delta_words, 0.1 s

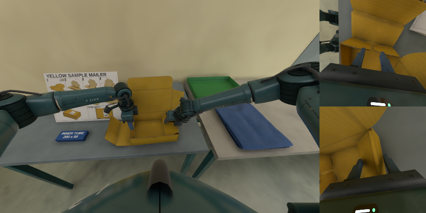R 67 491 396, -24 89 38, 97 21 10, 60. L -151 460 360, 0 100 -1, -13 1 99, 43. Base. Head 0 43. Camera 544, 0 68 73, 100 0 0

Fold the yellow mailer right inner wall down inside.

R left 1 down 15 away 2 tipaway 6 cw 1 tipright 10 close 17 L left 1 down 8 near 1 tipnear 1 open 1 B500500500
